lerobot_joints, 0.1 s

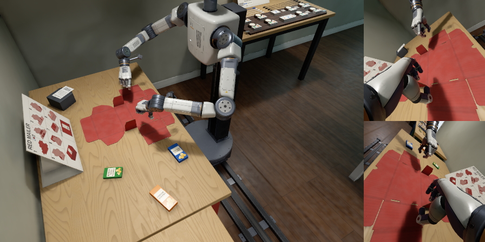R joints 40 47 -52 98 88 -52 -42, 525 -143 94, 6 16 -98, 32 93 17, 27, tips 16 18 106, 16 76 107, 6 44 75, -10 40 66, -22 39 60. L joints 39 46 -51 97 87 -54 -43, 528 136 94, 7 -17 -98, -30 94 -18, 27, tips 17 -18 107, 16 -76 107, 6 -44 74, -10 -40 66, -22 -39 60. Torso joints 750. Base. Camera 803 1122 1041, -32 -63 -71, -88 47 -1
{"right_j1.pos": 39.9, "right_j2.pos": 47.3, "right_j3.pos": -52.2, "right_j4.pos": 97.5, "right_j5.pos": 87.7, "right_j6.pos": -52.5, "right_j7.pos": -42.2, "right_grip.pos": 28, "right_thumb_x.pos": 16.5, "right_thumb_y.pos": 17.6, "right_thumb_z.pos": 106.3, "right_index_x.pos": 16.2, "right_index_y.pos": 75.9, "right_index_z.pos": 107.3, "right_middle_x.pos": 6.2, "right_middle_y.pos": 43.6, "right_middle_z.pos": 74.6, "right_ring_x.pos": -10.0, "right_ring_y.pos": 40.2, "right_ring_z.pos": 66.0, "right_little_x.pos": -21.7, "right_little_y.pos": 39.2, "right_little_z.pos": 59.6, "left_j1.pos": 39.3, "left_j2.pos": 45.6, "left_j3.pos": -50.8, "left_j4.pos": 96.8, "left_j5.pos": 86.9, "left_j6.pos": -53.7, "left_j7.pos": -43.2, "left_grip.pos": 28, "left_thumb_x.pos": 16.5, "left_thumb_y.pos": -17.9, "left_thumb_z.pos": 106.5, "left_index_x.pos": 16.1, "left_index_y.pos": -76.1, "left_index_z.pos": 107.3, "left_middle_x.pos": 6.2, "left_middle_y.pos": -43.7, "left_middle_z.pos": 73.9, "left_ring_x.pos": -10.0, "left_ring_y.pos": -40.3, "left_ring_z.pos": 66.0, "left_little_x.pos": -21.6, "left_little_y.pos": -39.3, "left_little_z.pos": 59.5, "t1.pos": 750.1, "forward.pos": 0.0, "left.pos": 0.0, "turn_left.pos": 0.0}

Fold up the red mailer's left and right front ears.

{"right_j1.pos": 34.1, "right_j2.pos": 54.0, "right_j3.pos": -51.9, "right_j4.pos": 105.2, "right_j5.pos": 89.6, "right_j6.pos": -51.3, "right_j7.pos": -45.7, "right_grip.pos": 28, "right_thumb_x.pos": 16.4, "right_thumb_y.pos": 17.0, "right_thumb_z.pos": 105.7, "right_index_x.pos": 15.8, "right_index_y.pos": 76.0, "right_index_z.pos": 107.3, "right_middle_x.pos": 6.2, "right_middle_y.pos": 43.6, "right_middle_z.pos": 74.7, "right_ring_x.pos": -10.0, "right_ring_y.pos": 40.2, "right_ring_z.pos": 66.1, "right_little_x.pos": -21.5, "right_little_y.pos": 39.2, "right_little_z.pos": 59.6, "left_j1.pos": 33.8, "left_j2.pos": 52.4, "left_j3.pos": -50.8, "left_j4.pos": 104.5, "left_j5.pos": 88.7, "left_j6.pos": -52.8, "left_j7.pos": -46.1, "left_grip.pos": 28, "left_thumb_x.pos": 16.6, "left_thumb_y.pos": -17.9, "left_thumb_z.pos": 106.6, "left_index_x.pos": 15.8, "left_index_y.pos": -76.2, "left_index_z.pos": 107.3, "left_middle_x.pos": 6.2, "left_middle_y.pos": -43.7, "left_middle_z.pos": 74.0, "left_ring_x.pos": -10.0, "left_ring_y.pos": -40.4, "left_ring_z.pos": 66.1, "left_little_x.pos": -21.3, "left_little_y.pos": -39.3, "left_little_z.pos": 59.6, "t1.pos": 750.2, "forward.pos": 0.0, "left.pos": -0.2, "turn_left.pos": 0.0}
